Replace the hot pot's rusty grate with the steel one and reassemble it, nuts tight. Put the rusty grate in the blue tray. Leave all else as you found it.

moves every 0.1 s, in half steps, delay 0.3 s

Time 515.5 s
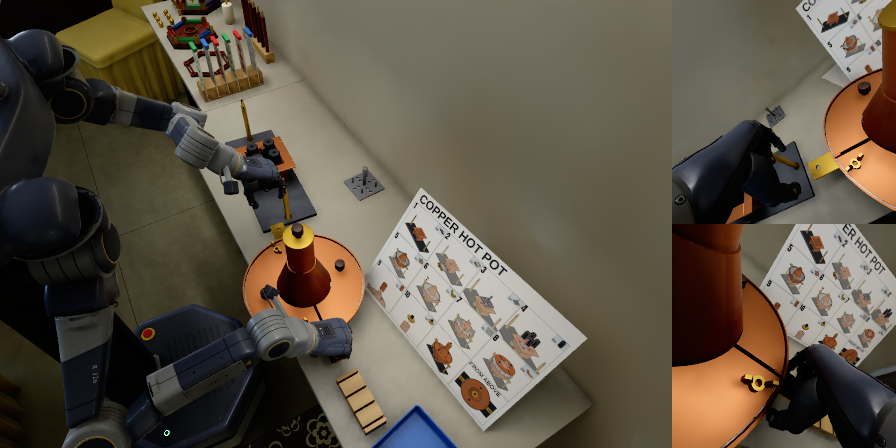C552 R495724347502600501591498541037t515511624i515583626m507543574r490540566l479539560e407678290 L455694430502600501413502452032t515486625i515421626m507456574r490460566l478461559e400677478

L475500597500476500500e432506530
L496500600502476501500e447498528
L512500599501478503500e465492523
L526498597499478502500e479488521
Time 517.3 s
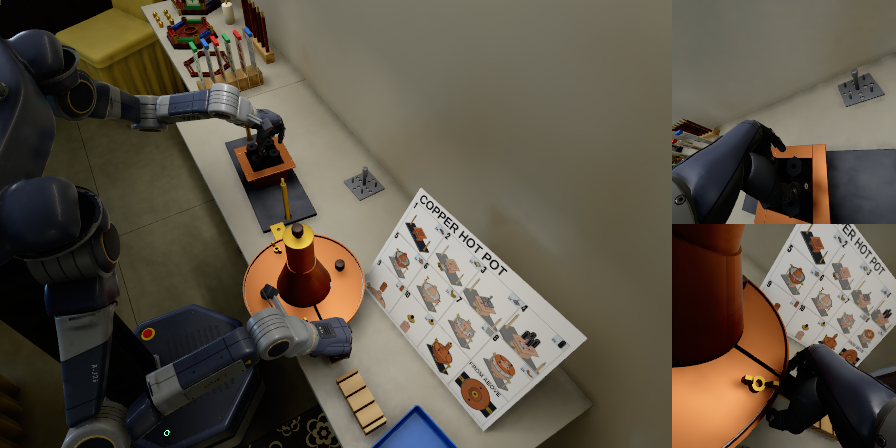C552 R495724347502600501591498541037t515511624i515583626m507543574r490540566l478539560e407678290 L454701483500600500442500419032t515486625i515421626m507456574r490460566l478461559e372680492

R496500503 L496500503
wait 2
R498498499
hold
L498504499t500495500i500505500
L498514499
L498520499t500499500i500501500
L500522500t500494499i500507499r500500499
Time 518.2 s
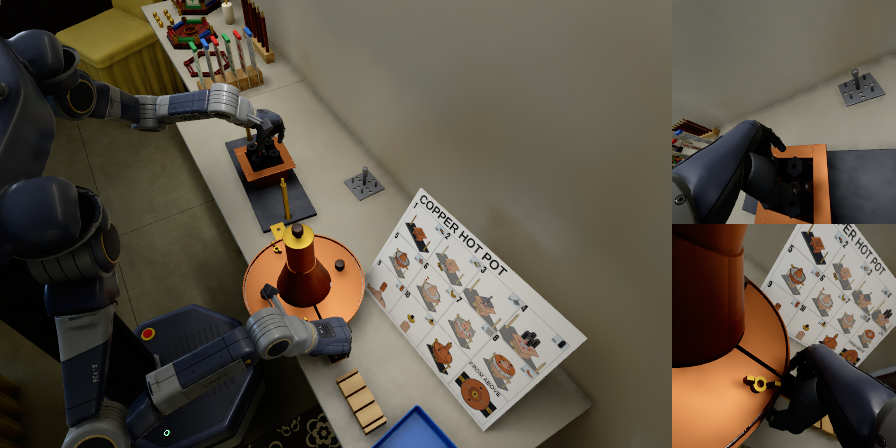C552 R495724348502600501591498541037t515511624i515583626m507543574r490540566l478539560e407678290 L453701483500600500442500419032t515486625i515421626m507456574r490460566l478461559e372680492

L500522500t500498500i500502500r500501500
L498520499t501493499i501507499r500500499
L498514499t500501500i500498500r500500501
L500506500503500499500
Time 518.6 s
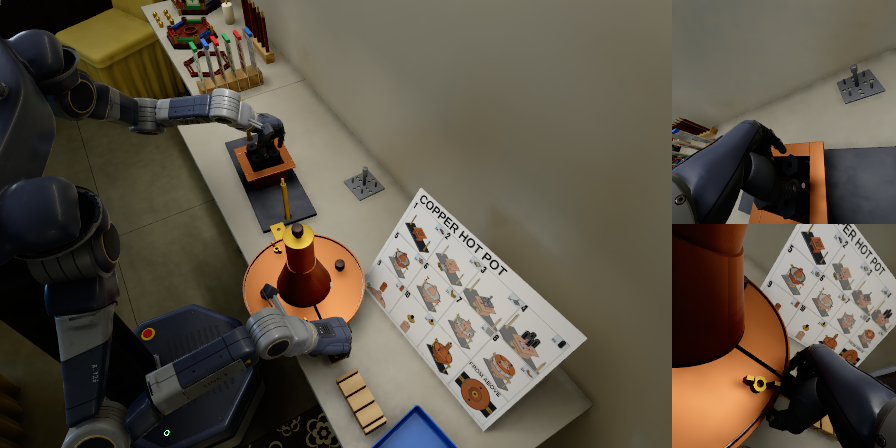C552 R495724348502600501591498541037t515511624i515583626m507543574r490540566l478539560e407678290 L454705483500600500442500419025t515481625i515426625m507456574r490460566l478461559e370682490

L498500499
hold
hold
L497500501t500495500i500504500
